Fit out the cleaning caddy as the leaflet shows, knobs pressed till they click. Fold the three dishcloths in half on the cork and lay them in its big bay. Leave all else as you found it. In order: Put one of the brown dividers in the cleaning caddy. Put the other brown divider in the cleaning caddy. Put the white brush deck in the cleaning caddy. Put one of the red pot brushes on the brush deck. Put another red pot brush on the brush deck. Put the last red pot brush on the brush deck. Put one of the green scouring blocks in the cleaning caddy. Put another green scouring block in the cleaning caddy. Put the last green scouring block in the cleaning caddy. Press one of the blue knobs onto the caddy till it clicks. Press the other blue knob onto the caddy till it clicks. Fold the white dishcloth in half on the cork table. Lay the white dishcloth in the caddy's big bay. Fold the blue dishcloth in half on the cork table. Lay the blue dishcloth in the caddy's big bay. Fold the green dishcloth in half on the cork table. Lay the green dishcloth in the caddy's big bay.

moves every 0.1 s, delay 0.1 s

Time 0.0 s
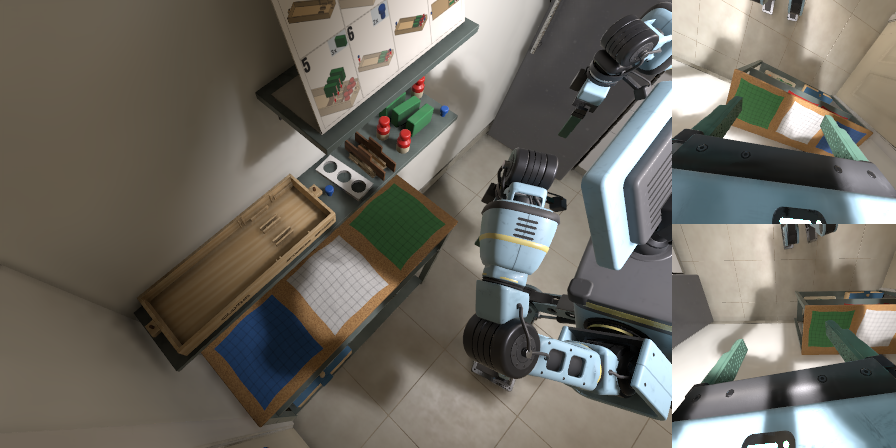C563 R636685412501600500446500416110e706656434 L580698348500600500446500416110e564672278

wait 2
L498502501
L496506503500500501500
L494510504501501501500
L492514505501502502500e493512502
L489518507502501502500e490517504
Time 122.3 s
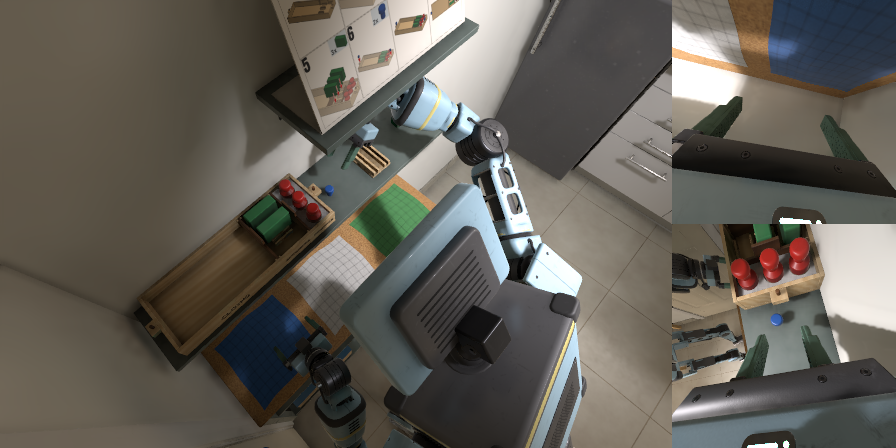C563 R495702401457582462433500574046e585691401 L456781303442557558429500430110e505797212

R534501538500502499500
R534501538500503499500e520502503
R534501537e518501502
R535501537500502500500e515502502
R534502538500502500500e511502501
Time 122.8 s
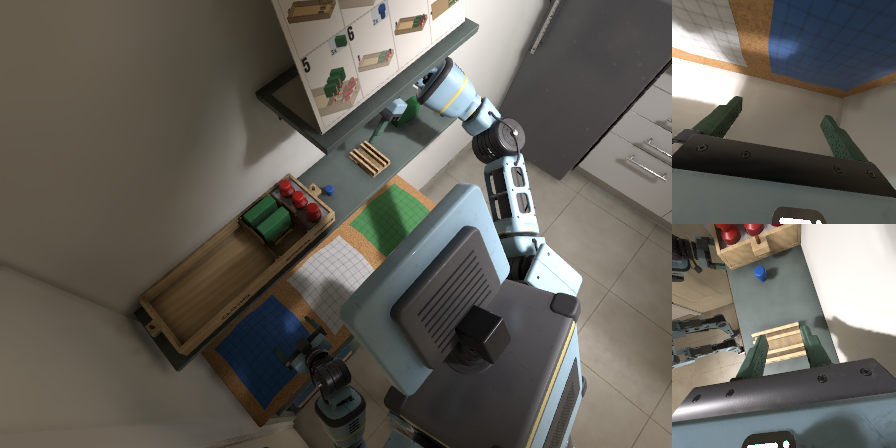C563 R514703422456582463436500577046e595693403 L456781302442557558429500429110e505797212

R534501538500502500500
R534501538500502500500
R534501537501503499500
R532502535
R523502524500501500500
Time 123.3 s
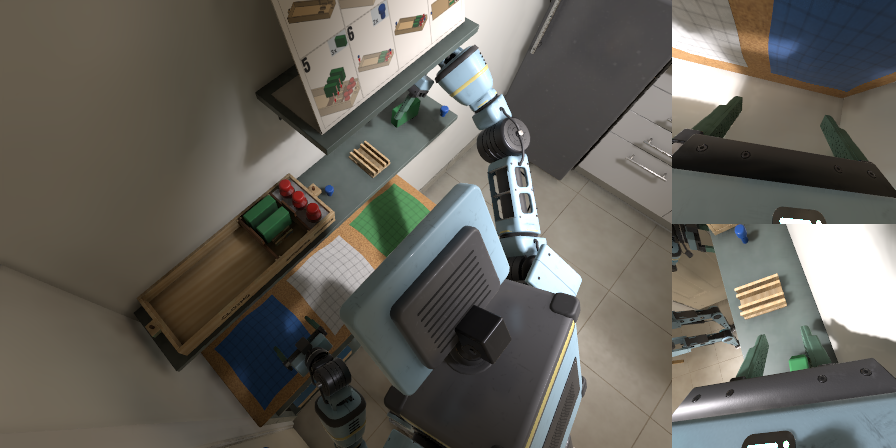C563 R532703442454582466439500580046e595692403 L456781303442557558429500429110e505797212

R512502513
R506502507
R505503506
R507503507
R507503507
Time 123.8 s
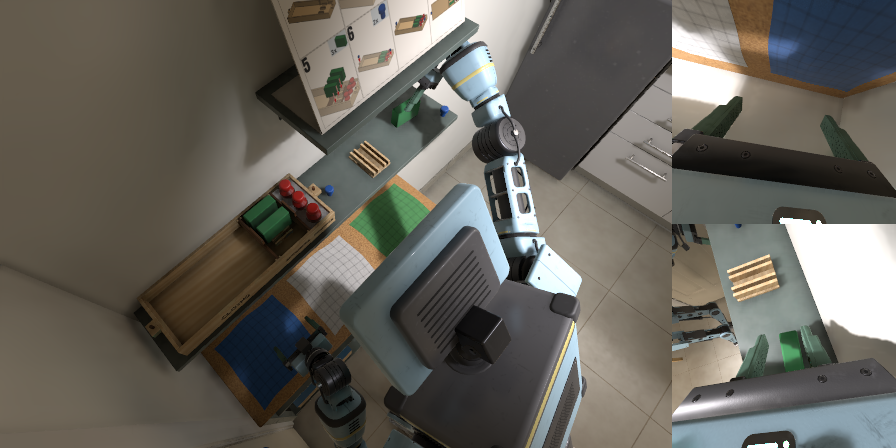C563 R537705447454582465440500580046e592691403 L456781303442557558429500429110e505797212

R506502507
R505504506500500499500
R506505505499500499500e487493497
R507502506500500500500e486491494
R506497506
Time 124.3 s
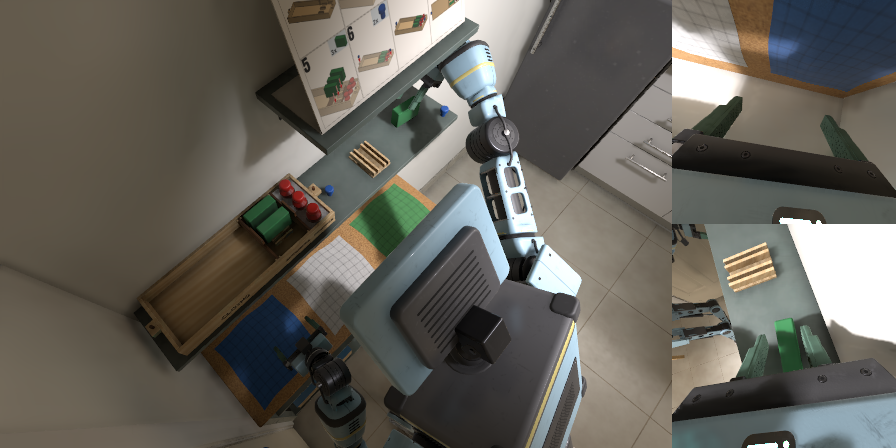C563 R540707451455582465440501580046e587689401 L456781303442557558429500429110e505797212

Re495498497
Re502500499
Re503500499
Re501501500 Le499503502
R500500500501500500500e501500499 Le498503502
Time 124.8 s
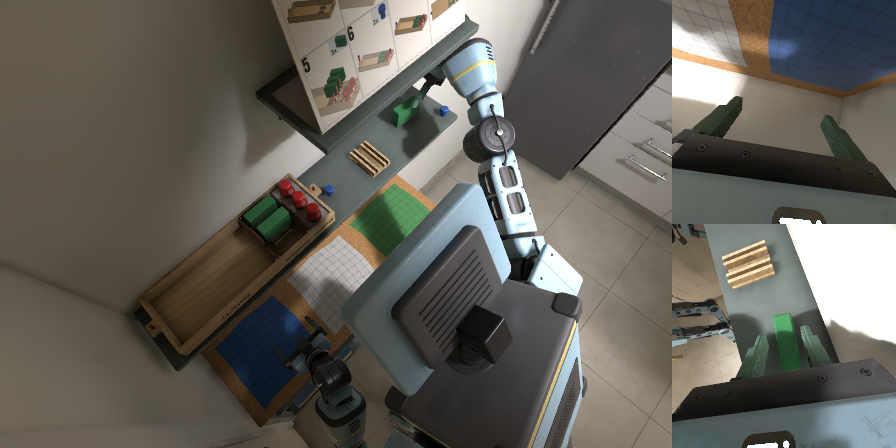C563 R541706451454582465440500580046e585688400 L456781303442557558429500429110e505796212

R500500500e501500500
hold
R500499500500500500497
R500505500
R499509500499500500500
